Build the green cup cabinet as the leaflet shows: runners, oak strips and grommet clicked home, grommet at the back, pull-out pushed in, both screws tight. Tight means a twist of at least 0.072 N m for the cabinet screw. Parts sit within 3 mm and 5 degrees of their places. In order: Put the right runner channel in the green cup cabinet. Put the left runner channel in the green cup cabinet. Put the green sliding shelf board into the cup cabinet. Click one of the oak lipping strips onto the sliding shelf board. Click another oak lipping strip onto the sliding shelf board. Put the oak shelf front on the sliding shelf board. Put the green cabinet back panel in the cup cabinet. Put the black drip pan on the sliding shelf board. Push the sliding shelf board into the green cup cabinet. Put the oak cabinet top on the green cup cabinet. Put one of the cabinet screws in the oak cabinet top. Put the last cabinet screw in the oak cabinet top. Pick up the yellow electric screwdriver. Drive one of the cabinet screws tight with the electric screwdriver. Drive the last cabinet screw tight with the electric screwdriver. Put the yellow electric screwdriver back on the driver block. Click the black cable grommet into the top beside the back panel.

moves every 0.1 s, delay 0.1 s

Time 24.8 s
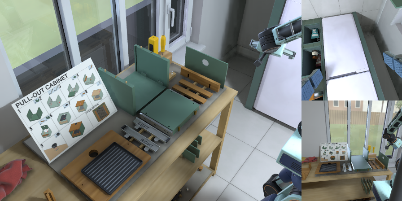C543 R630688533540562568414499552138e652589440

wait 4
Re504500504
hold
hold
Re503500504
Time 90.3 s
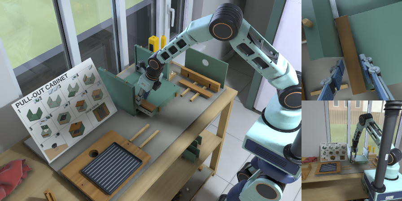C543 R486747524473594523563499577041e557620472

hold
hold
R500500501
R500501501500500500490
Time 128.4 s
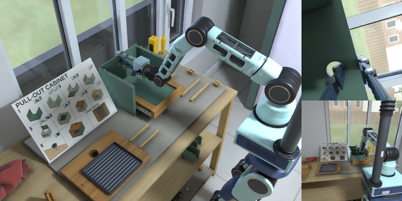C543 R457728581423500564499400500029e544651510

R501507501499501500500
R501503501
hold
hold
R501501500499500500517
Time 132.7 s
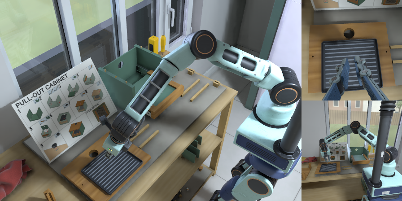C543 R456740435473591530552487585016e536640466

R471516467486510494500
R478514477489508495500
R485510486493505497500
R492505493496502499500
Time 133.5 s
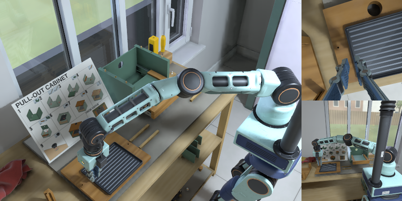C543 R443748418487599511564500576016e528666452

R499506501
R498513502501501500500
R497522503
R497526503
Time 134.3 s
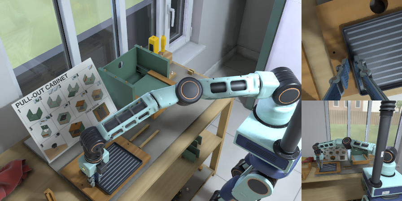C543 R441760420487598512565499576016e528674449

hold
R499505500
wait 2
R499505500500500500485
hold
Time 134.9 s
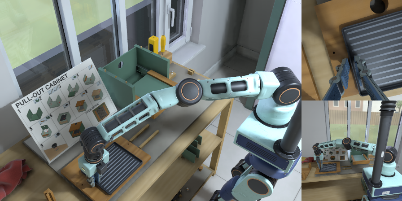C543 R441760420487598512565499576016e528675449

hold
hold
hold
hold
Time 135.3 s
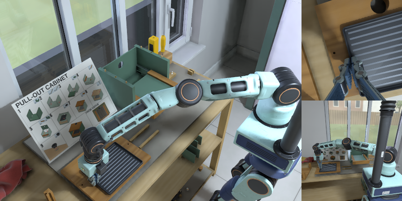C543 R441760420487598512565499576003e528675449

hold
hold
R501499501
R502493502
R504482506501502501500
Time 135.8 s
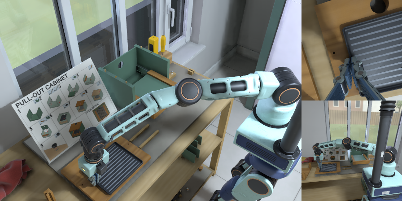C543 R441760420487598512565499576002e528674449

R507471510501504502500
R513465520502510503500
R520465530503516503500
R526468541504519502500
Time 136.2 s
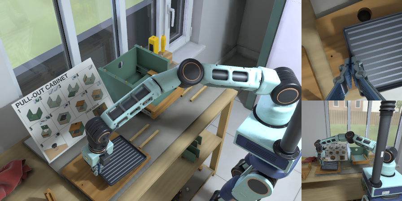C543 R445748427484597516573501568002e529661459

R529474547503520501500
R530483552502521498500
R531490554501520494500
R531495555500519492500
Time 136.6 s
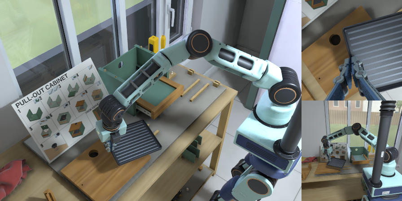C543 R458739447488597523590501544002e535642474

R531495556499519493500
R531495556499519493500e515487528
R529496556500518494500
R526497557501518495500
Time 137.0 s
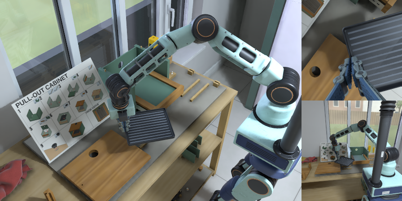C543 R471737471503597522598493517002e542635488

R523497558502517496500
R521497560503517497500
R520498560503517498500
R519498560503516499500
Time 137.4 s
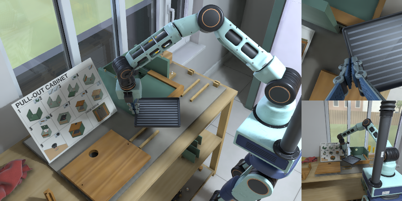C543 R481736497513597523599489491002e549632499

R519498560503516499500
R519498560503516499500
R518498559503516499500
R512500556502515500500
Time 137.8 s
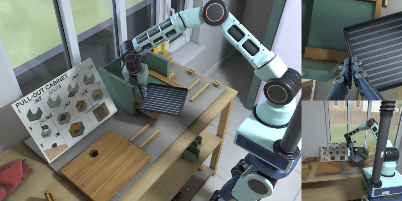C543 R489735523519596523594490467002e555631508

R505502554501514502500
R494505550500513505500
R485508546499513507500
R480510543499512508500
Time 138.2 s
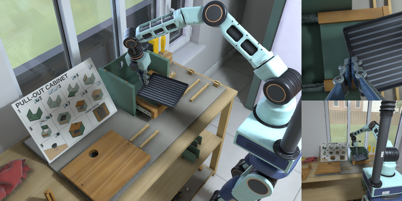C543 R490737546518597519585494447003e558636516

R479510539499510508500
R480509533500507506500
R481508525500504504500
R485506515
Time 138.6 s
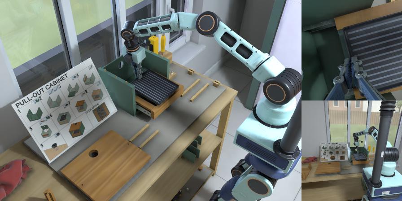C543 R481741562511598515577501436003e554650522

R490503507
R496501503
hold
hold
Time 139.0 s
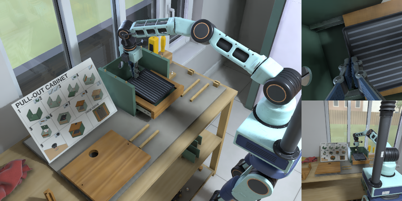C543 R478742565510598515577502436003e550657521

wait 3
R501503499
R503507498
R504510498500501500500
R504510499
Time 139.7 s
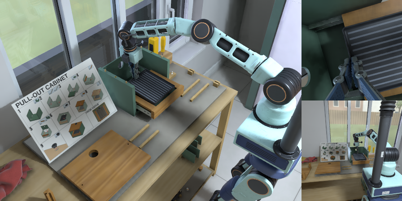C543 R478744564510598515577502436002e551657521

R503510499
R502509499
R501508499e499498498
R501508499e500498497
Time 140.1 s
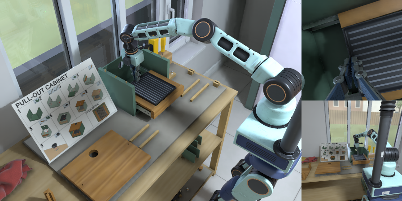C543 R479747564509599514576502435002e552657522

R501506499502499499500e500498498
hold
hold
R501501499
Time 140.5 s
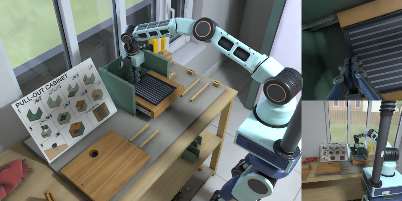C543 R480748564508599514576503435002e552657522

R500498499
R499497500503499498500
R498497502503499498500
R498499503503499498500
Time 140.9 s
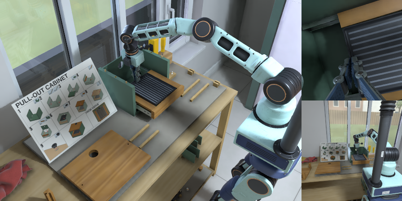C543 R479748564510598515577503436002e552656522

R498501503
R499503500501500499500
R500505499
R500505499
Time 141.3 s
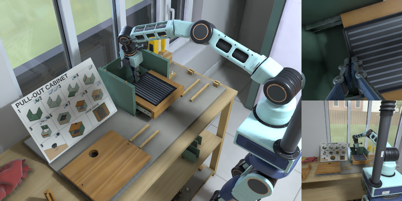C543 R479748565512598518577503436002e549658520

R500503500
R500502500
hold
hold
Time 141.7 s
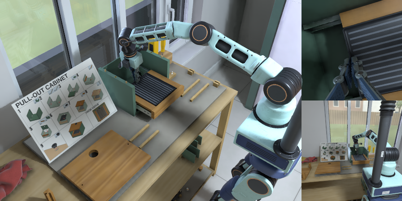C543 R479749565512597519577502436002e549659520

R500501500499500501510
R500501500499500501507
hold
hold
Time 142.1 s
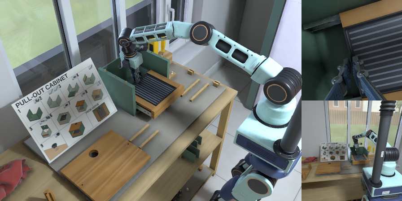C543 R479749565512598519577503436012e549659520

hold
hold
R500497499
R501493498500499500515
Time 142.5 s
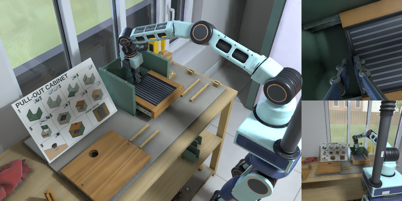C543 R479749564512598518577503436013e550659520

R506487495501494499500
R514483490502488497500
R523484485503481496500
R531487481503475494500
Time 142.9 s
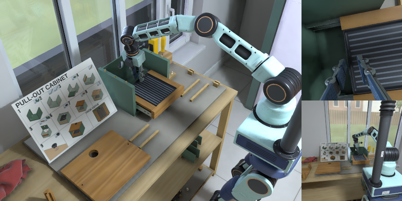C543 R483744561512597522585502447028e553650521

R536489477503473493500
R538492473503472493500
R539495468503472493500e525459487
R541498462502472492500e523462483
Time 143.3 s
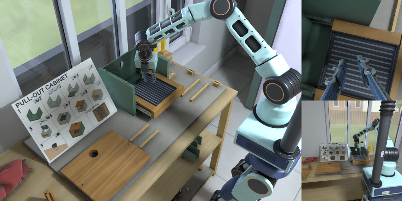C543 R498740551509594532599495485028e565631519

R541499458502472492500
R541500458502472493500
R540501459502472493500
R537503462501473494500
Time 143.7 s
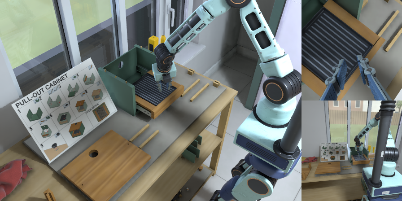C543 R516739534503592539595485527028e575615511

R528509472499477497500
R519515483497480500500
R509520494495483504500
R502523501494485506500
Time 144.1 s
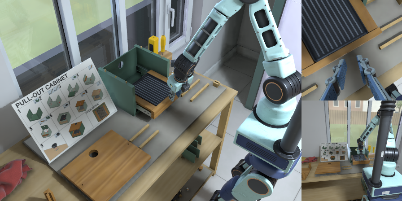C543 R526744523492592537580484558028e582607505

R501524503493487507500
R500522503493488507500
R500516502495491505500
R501511501497494503500
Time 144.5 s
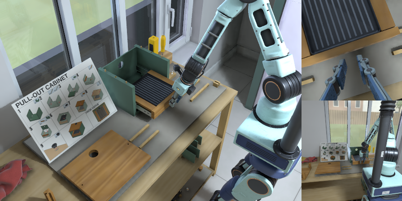C543 R527753525476594526568497573028e584610512

hold
R500501500499499501500
hold
hold
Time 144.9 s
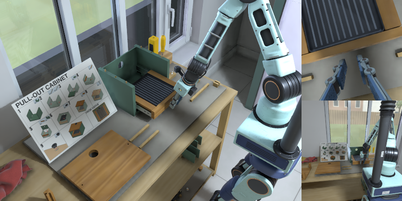C543 R527755525473594523565500576028e586612516

R497500503
R493500506
R488501509
R484501512500499500500
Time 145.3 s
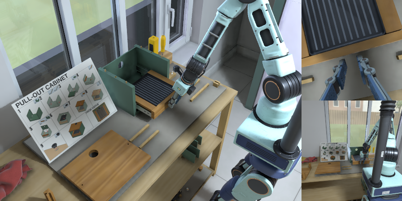C543 R525755526473594522565500576028e585613516

R481501516e493507503
R477500520500500500500e493509506
R476500522
R475500522
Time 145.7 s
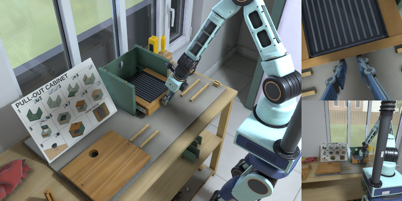C543 R516756533474594522564500577028e582615517

R478500519
R481499517
R486499513
R490499509
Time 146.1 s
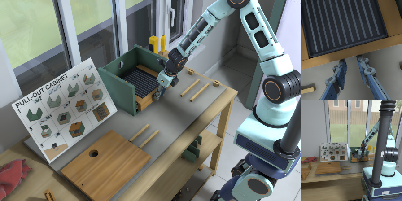C543 R507756541474594522564500576028e580621522

R494499505
R495499503
hold
hold
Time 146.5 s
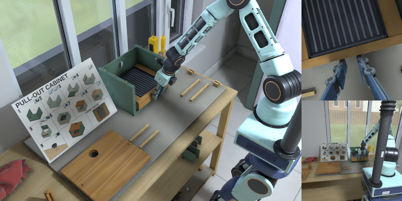C543 R506756542475594521564500576028e580623523

R498498499
R500496493501500501490
R500493481501498502490
R498491468501497502485
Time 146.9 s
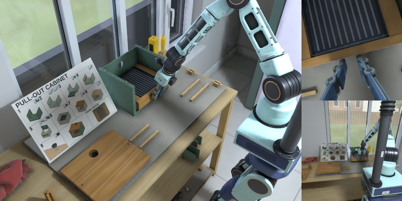C543 R506755540474594522564500577024e580622522

R487490459501494502500
R475490453501492502500
R468493453501491502500
R462494454501491502500
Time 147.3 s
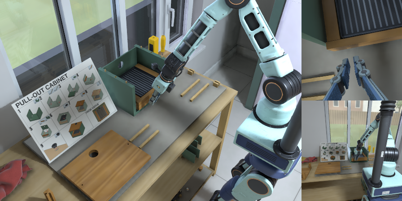C543 R499751522468593521556501583013e576617514

R457496457501491502500
R455498459501491503500
R454499460501492503500
R453498460501492503500
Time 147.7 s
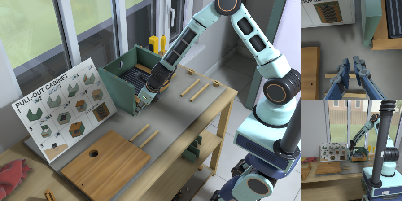C543 R480749504463591518545501589013e565620508

R453498461501492503500
R453499461501492503500
R453501465501492503500
R453503469501492504500
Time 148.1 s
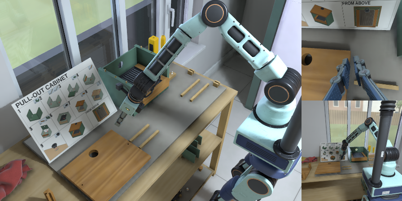C543 R459749487458590515534501594013e553629503

R452507476501493504500
R452510481501493503500
R452511484501493503500
R456511486501494503500
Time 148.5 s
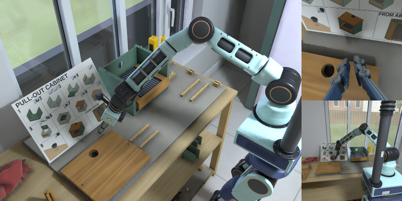C543 R439752476454588511524500597013e542643497

R467508490501496503500
R479505494500497502500
R490501498
R497500501
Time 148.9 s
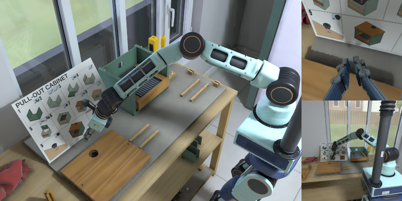C543 R427756472452587509518500598013e535656493

hold
hold
R498506500
R497513500
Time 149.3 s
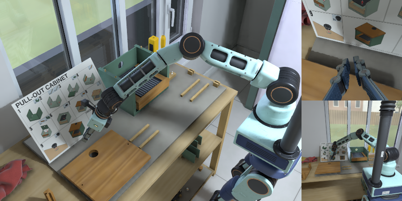C543 R426756472451587509518500598013e535656493

R497520499501500500500
R499521498
R504515495
R509507492
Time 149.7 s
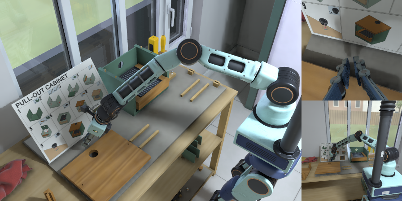C543 R426764471451587510518499598013e533661491

R514502488
R519501484
R522501480
R522501481
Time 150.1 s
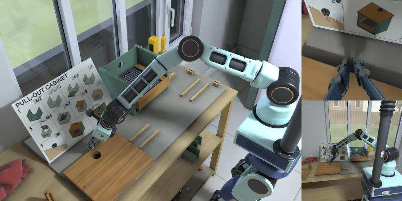C543 R432764466450586510518499598012e533657490

R518501484
R514501488
R508501492
R504501495
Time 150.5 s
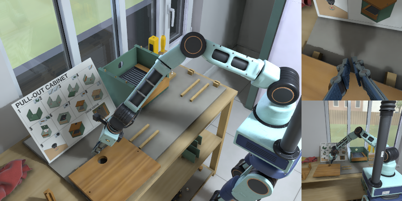C543 R438764461450586510518499598012e534651487

hold
hold
R501498499
R500494499
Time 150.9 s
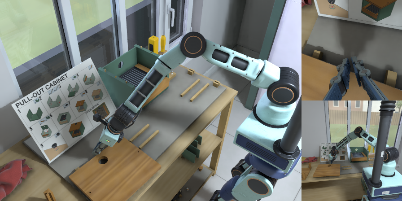C543 R438764460451586510518499598011e534651487

R500487499
R502480497502499500522
R510479488508497500500
R519482475513495499500
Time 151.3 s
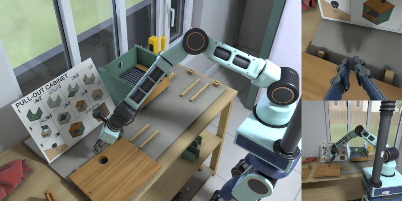C543 R439758459451586511517497599017e536647487

R528486463520492499500
R534491457525491500500
R537494454527490500500
R538496456528490500500
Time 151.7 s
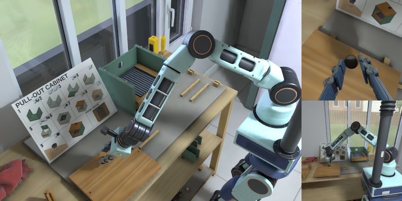C543 R452752443448580530505467594035e536639470

R539499461528490500500
R542503462529489500500
R542504464529489500500
R542505464528489500500
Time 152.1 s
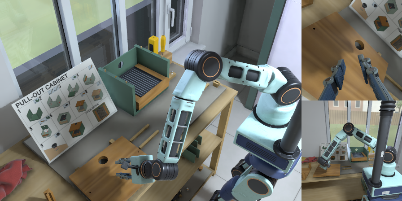C543 R469752426441562551492432573035e538641444

R541508466528490500500
R538512471528490500500
R531519478526491500500
R523525485523492501500e512548463
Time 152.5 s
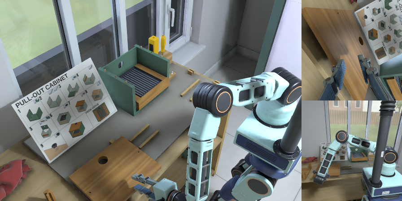C543 R486756412431538562483409538035e543654419

R514524492516494500500
R508518496510496500500
R503508499505497500500
hold
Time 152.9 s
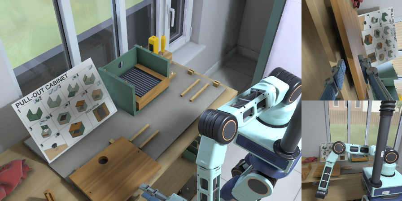C543 R491765408426524563482403515035e547670407

hold
hold
R496503500501502503496
R493505500504503506500
